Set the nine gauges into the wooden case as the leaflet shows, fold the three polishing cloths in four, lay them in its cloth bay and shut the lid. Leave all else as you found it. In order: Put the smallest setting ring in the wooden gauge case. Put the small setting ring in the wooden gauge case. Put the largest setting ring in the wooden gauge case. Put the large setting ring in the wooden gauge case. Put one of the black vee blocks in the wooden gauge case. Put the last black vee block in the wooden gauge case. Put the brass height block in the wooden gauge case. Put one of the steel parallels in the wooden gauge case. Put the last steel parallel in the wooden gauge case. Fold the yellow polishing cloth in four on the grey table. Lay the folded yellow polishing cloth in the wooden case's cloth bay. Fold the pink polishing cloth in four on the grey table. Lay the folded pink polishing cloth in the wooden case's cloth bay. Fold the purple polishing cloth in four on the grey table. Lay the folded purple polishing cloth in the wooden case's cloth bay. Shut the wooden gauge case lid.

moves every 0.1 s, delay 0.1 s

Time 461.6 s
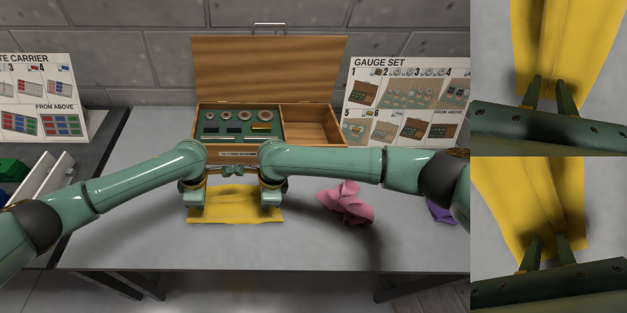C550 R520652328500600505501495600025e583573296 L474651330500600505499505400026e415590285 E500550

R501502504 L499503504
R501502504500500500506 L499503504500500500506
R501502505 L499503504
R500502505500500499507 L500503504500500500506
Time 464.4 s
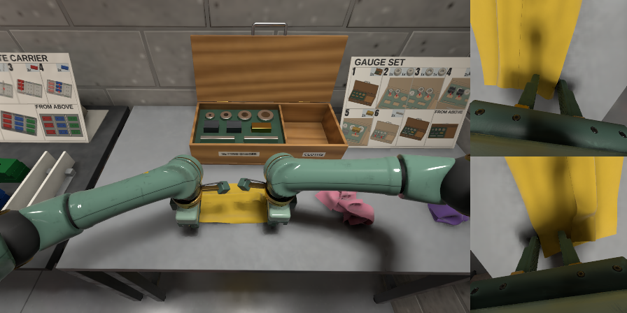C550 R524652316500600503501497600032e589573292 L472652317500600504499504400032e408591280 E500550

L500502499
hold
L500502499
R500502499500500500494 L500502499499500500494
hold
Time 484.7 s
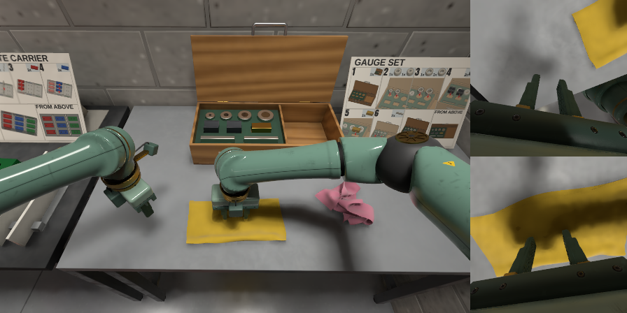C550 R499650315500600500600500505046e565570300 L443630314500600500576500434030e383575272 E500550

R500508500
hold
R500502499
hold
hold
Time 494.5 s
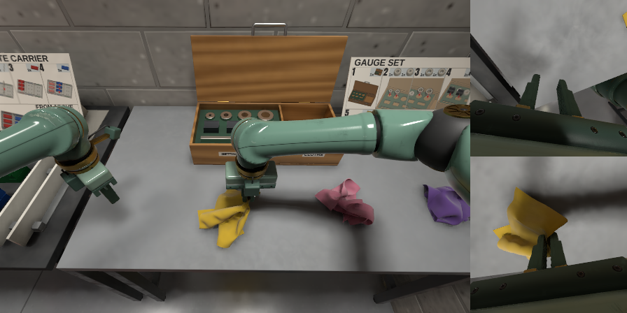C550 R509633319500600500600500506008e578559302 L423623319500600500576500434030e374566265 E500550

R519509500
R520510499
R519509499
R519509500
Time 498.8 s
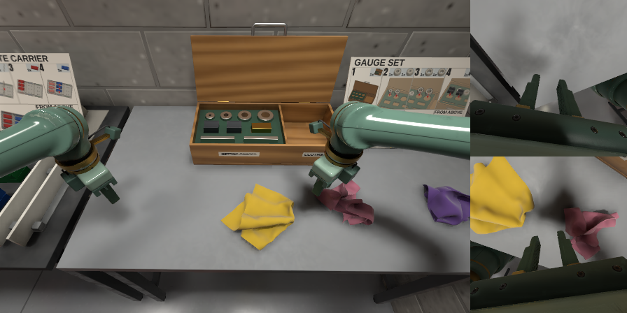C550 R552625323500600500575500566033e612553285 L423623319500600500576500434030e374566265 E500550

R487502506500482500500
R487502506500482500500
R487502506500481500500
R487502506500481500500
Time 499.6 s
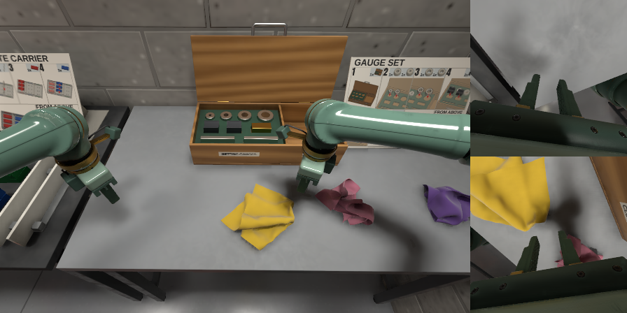C550 R541628328500600500531500595033e602557292 L423623319500600500576500434030e374566265 E500550

R487502506500482500500
R487502506501482500500
R487502505501481500500
R488502505500482500500
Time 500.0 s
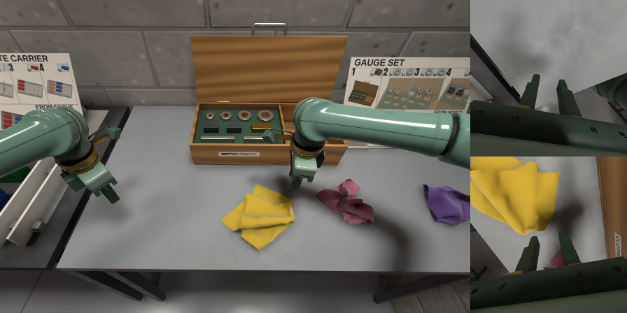C550 R536629331500600500504500600033e597558294 L423623319500600500576500434030e374566265 E500550

R488503506500482500500
R487502506500482500500
R486502506500481500500
R487502506501482500500
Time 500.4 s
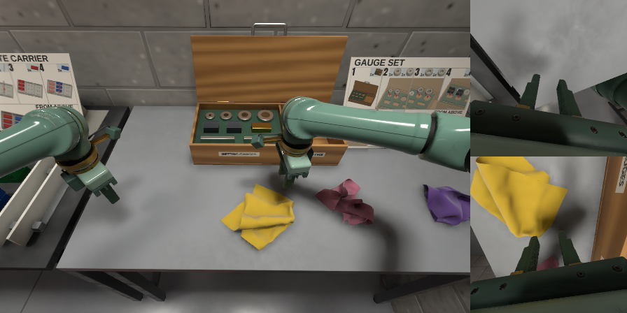C550 R530630333500600499477501597033e592560297 L423623319500600500576500434030e374566265 E500550

R488503505501482500500
R487502505500482500500
R487502506500482500500
R487502506500482501500
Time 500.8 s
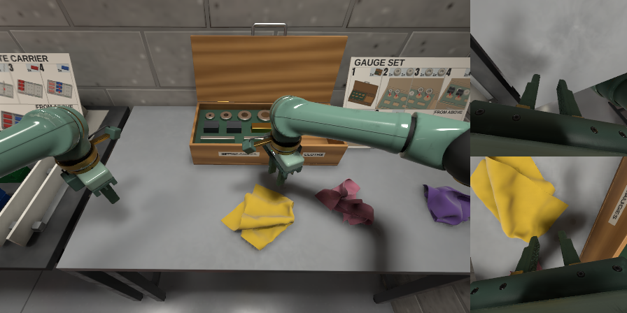C550 R525631336500600500453501588033e586562299 L423623319500600500576500434030e374566265 E500550

R487502506501481501500
R488502506501482500500
R489504505501482500500
R490506504500482500500
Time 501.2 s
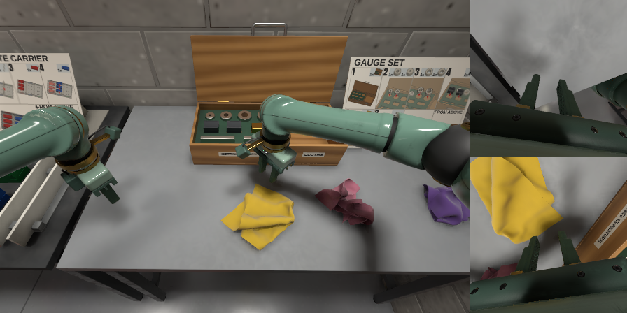C550 R520632338500600500431500572033e580564300 L423623319500600500576500434030e374566265 E500550

R493508503500484500500
R496511502500486500500
R498513500501486500500
R500515500501486500500
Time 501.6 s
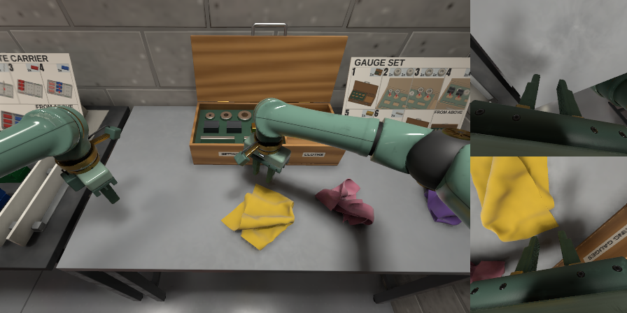C550 R518637339500600500417500555033e577568299 L423623319500600500576500434030e374566265 E500550

R500515500500487500500
R500515500500488500500
R500509499500492500500
hold
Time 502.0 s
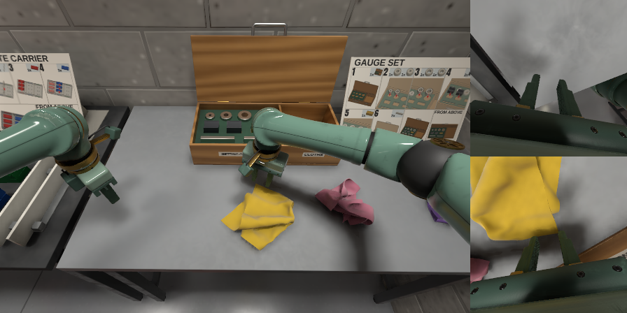C550 R518642339500600500408500540033e575571298 L423623319500600500576500434030e374566265 E500550

hold
hold
R500508499
R500516499
R500520498
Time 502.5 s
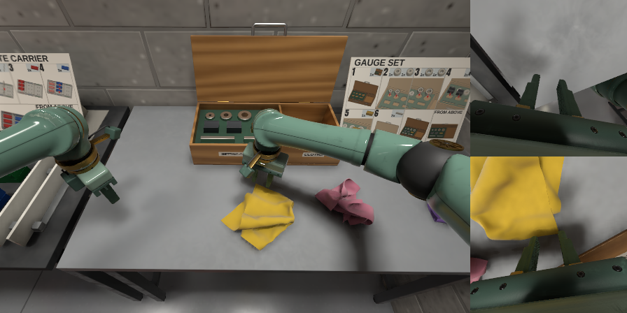C550 R518645339500600499408500540033e575573298 L423623319500600500576500434030e374566265 E500550

R500518499
R499515498
R500511499
hold
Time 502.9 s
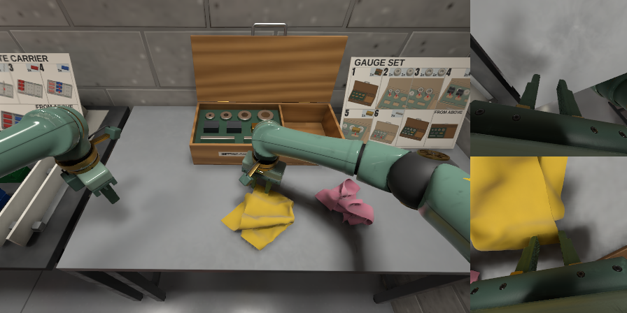C550 R517652339500600499408500540033e573576297 L423623319500600500576500434030e374566265 E500550

R501502500501500500497
R501502500501500500496
R501502500500500500500
R500502499500500500503
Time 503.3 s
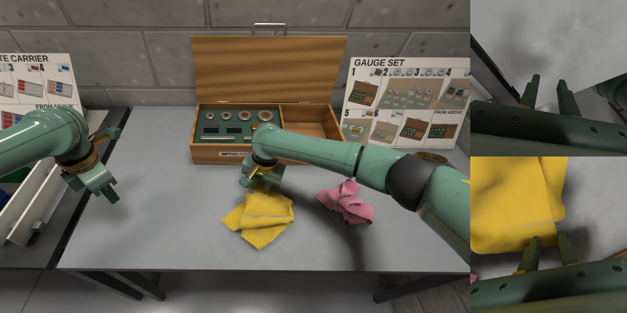C550 R517652339500600500408500540029e573576297 L423623319500600500576500434030e374566265 E500550

hold
hold
R501502500
hold
R501502499500500500494
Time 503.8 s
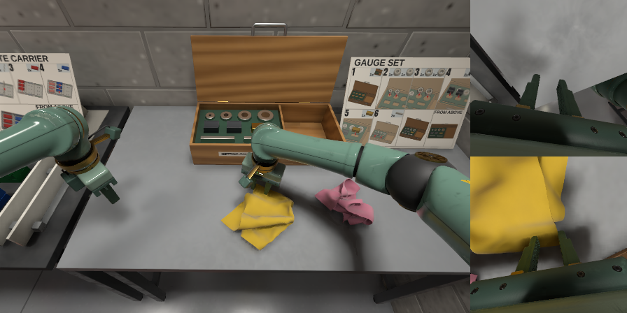C550 R517652339500600500408500540032e573576297 L423623319500600500576500434030e374566265 E500550

hold
hold
hold
R501502500499500500494
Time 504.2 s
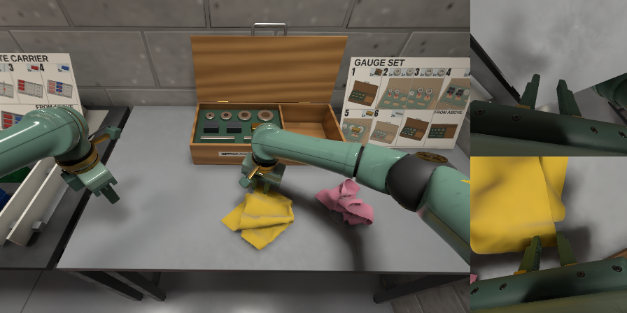C550 R517652339500600501408500540026e573576297 L423623319500600500576500434030e374566265 E500550

hold
R501502500500500500500
hold
R501502499500500500494
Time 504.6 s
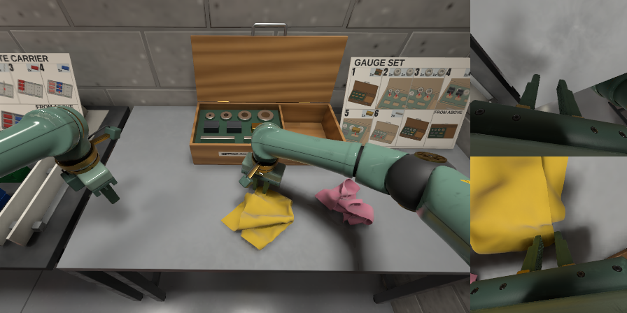C550 R517652339500600500408500540020e573576297 L423623319500600500576500434030e374566265 E500550

hold
hold
hold
R501502500500500500495
hold
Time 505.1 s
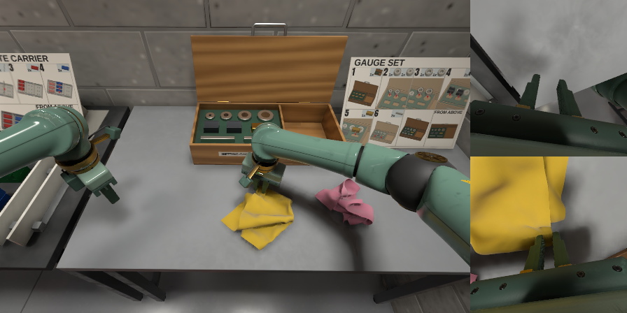C550 R517652339500600500408500540010e573576297 L423623319500600500576500434030e374566265 E500550

hold
hold
R501502499500500500495
R501502499500500500495
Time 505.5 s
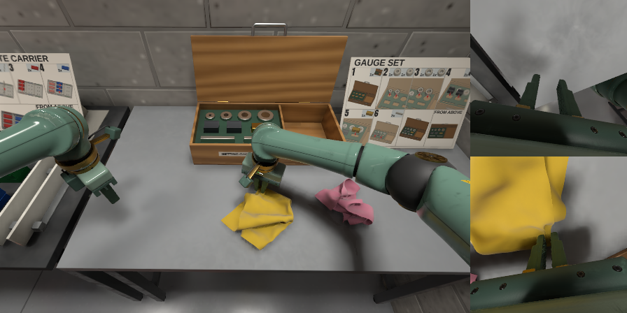C550 R517652339500600500408500540002e573576297 L423623319500600500576500434030e374566265 E500550

hold
hold
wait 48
R500495500 L511501500500507500503
R501488500 L521502500500515500500e510511510
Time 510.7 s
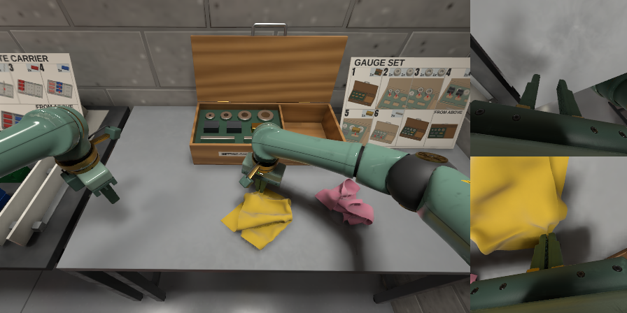C550 R517652339500600500408500540002e573576297 L424623319500600500573500432033e375567266 E500550

R502483500 L526502500500519500500e513513512
R505483498500501500500 L526502499500519500500
R508485497500504500500 L525502499500518500500
R513489495500508500500 L525502499500518500500
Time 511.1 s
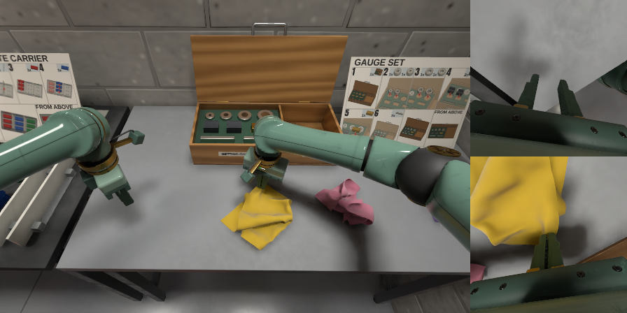C550 R519645338500600500409500542002e577573297 L435624319500600500552500415033e380572271 E500550

R516491494500510500500 L525502499500518500500
R519492494500511500500 L526503499500519500500
R520492494499511500500 L525503499500519500500
R520492494499510500500 L525502499500518500500
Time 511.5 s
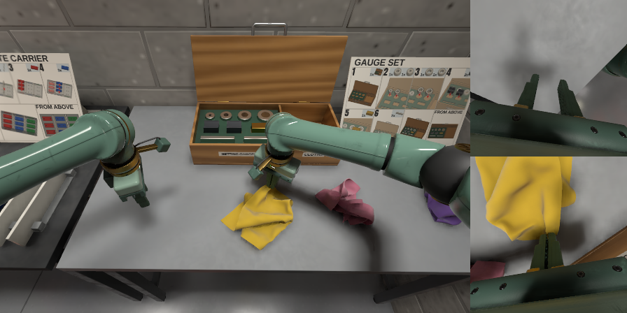C550 R527642336500600500417500556002e585570296 L445625319500600500527500404033e387575277 E500550

R519492494500510500500 L525502500500518500500
R520493494500511500500 L525502500501519500500
R520493494500511500500 L525502499500519499500
R518493494499510500500 L525502499500518499500
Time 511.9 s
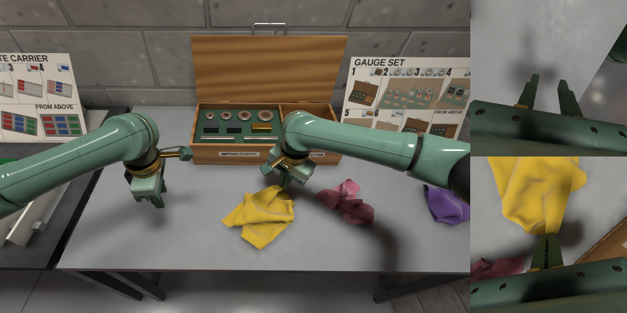C550 R535639334500600501426499568002e594568293 L456626319500600500500500400033e394578281 E500550

R511495496 L525503500500518500500e520510509
R504498498500502500500e504495500 L525503500500518500500e521510508
L525503499500518500500
R500499500 L524504499501518500500
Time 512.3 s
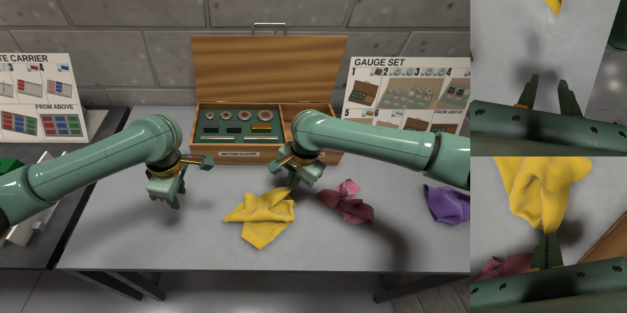C550 R538638333500600500430499572002e597566292 L467628319500600499474499403033e403581285 E500550

L523506499501515500500
L523508498500512499500
L522510498500511499500
L521511498500510500500
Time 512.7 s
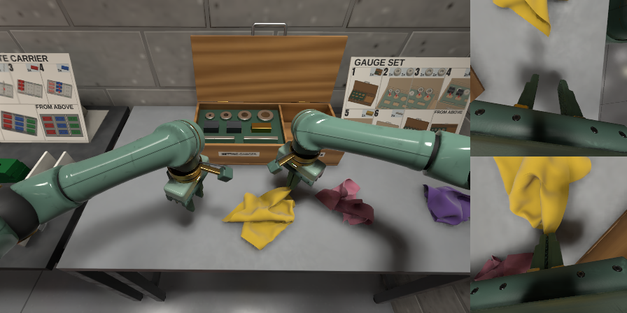C550 R538637333500600500430500572002e597566292 L476631318500600500455500411033e411585287 E500550

L521511498501510500500
L522512498500510500500
L522511498500510499500
L522511498501511499500e521511498
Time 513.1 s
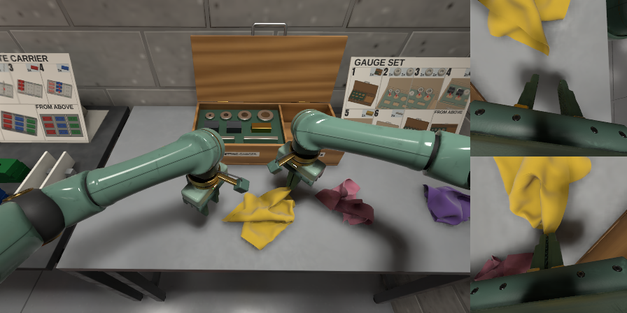C550 R538637333500600500430500572002e596566292 L485636317500600499443499418033e419588288 E500550

L522511498501511500500e521511497
L520511498500510500500
L513506499
hold
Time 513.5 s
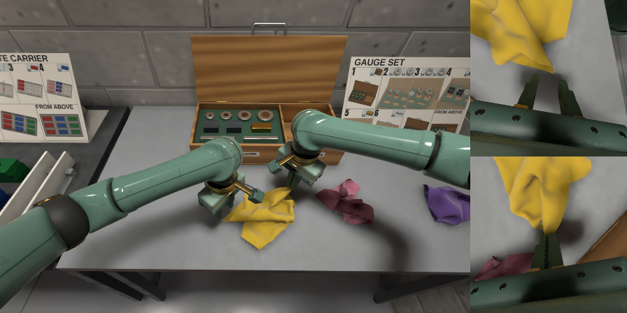C550 R538637333500600500430500572002e596566292 L493640317500600499432499426033e427591287 E500550

L500500500501500500500
hold
hold
L501508501
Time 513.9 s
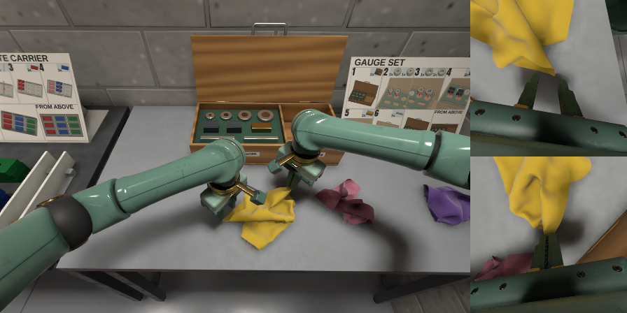C550 R538637333500600500430500572002e597566292 L493640317500600500432500426033e427591287 E500550

L502518503
L503523504
L503521504
L504516500
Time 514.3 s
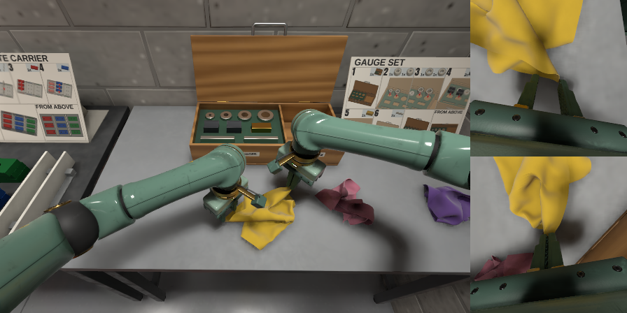C550 R538637333500600500430500572002e596566292 L494649318499600500432499426033e430594285 E500550

L506511495
L505507495
L502505498
L499503499500500500497
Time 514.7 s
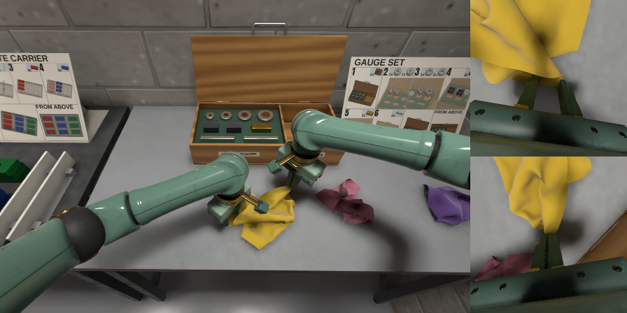C550 R538637333500600500430500572002e597566292 L496652317500600500432500426033e432596284 E500550

L499503499
hold
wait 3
L499503500500500500503
L499503500500500500496
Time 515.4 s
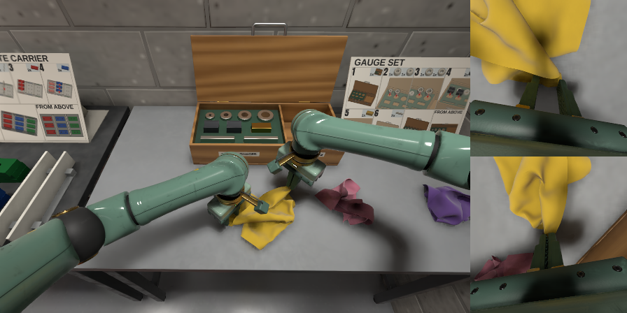C550 R538637333500600500430500572002e597566292 L496652317500600500432500426033e431596284 E500550

hold
hold
hold
L499503499500500500494
hold
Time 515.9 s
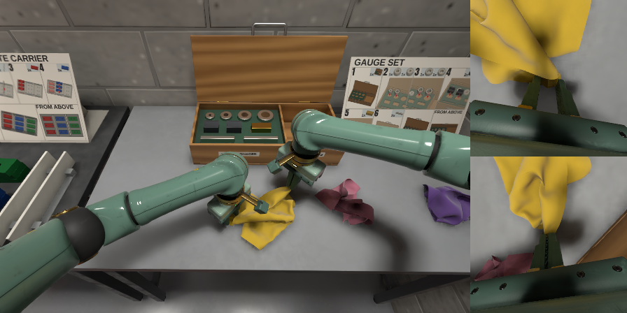C550 R538637333500600500430500572002e597566292 L496652317500600500432501427020e431596284 E500550

hold
hold
L499503499499500501495
hold
L499503499500500500500
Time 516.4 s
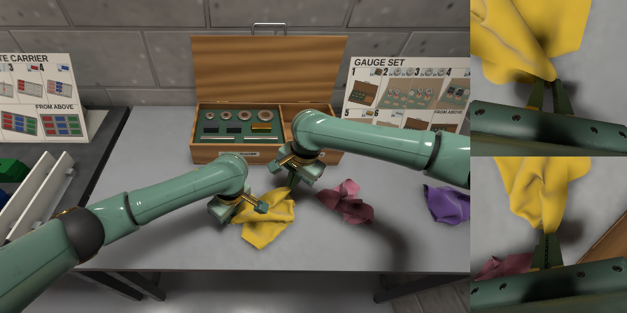C550 R538637333500600500430500572002e597566292 L496652317500600500432500427015e432596284 E500550

hold
L499503499500500500494
hold
hold
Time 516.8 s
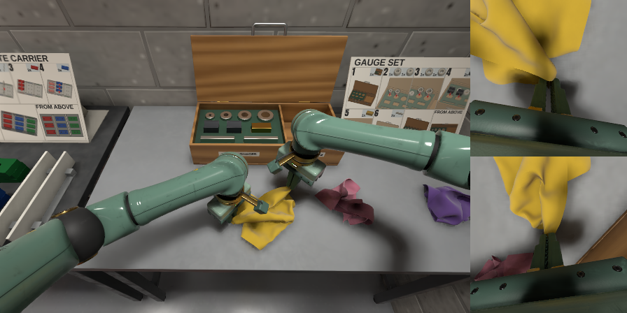C550 R538637333500600500430500572002e597566292 L496652317500600500432501427009e431596284 E500550

hold
L499503499499500500495
L499503499499500500495
L499503499500500501500
hold
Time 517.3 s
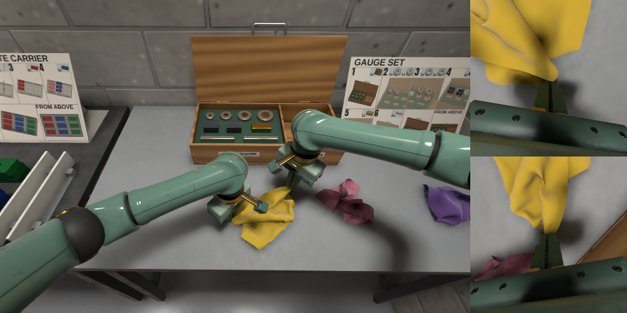C550 R538637333500600500430500572002e597566292 L496652317501600500432500427002e431596284 E500550

hold
hold
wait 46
R499497498500504500500 L495495501500496500500
R498493497500508500500 L491487502500492500500
